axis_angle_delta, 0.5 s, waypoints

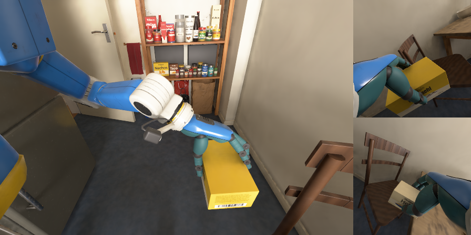R 449 -164 822, 23 25 -94, 97 0 24, 45, tips 15 17 124, 21 77 125, 4 77 125. L 448 206 817, 23 -27 -93, -97 0 -24, 89, tips 15 4 124, 22 -102 125, 4 -97 126. Base. Camera 346 -5 1103, 1 83 -56, 100 -4 -3

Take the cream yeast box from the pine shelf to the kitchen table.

right position: 0.0 -0.7 -0.1; rotation: 1.00 0.01 -0.01 0.5; gripper: 2.9; thumb: 0.2 2.5 -0.6; index: 0.0 -1.7 -0.4; middle: 0.0 -0.7 -0.1
left position: 0.0 -0.7 0.4; rotation: 1.00 -0.08 -0.01 0.5; gripper: 7.4; thumb: 0.2 -3.8 -0.1; index: -0.1 1.7 0.3; middle: 0.0 1.1 0.0
base: 0.0 -10.5 -0.1
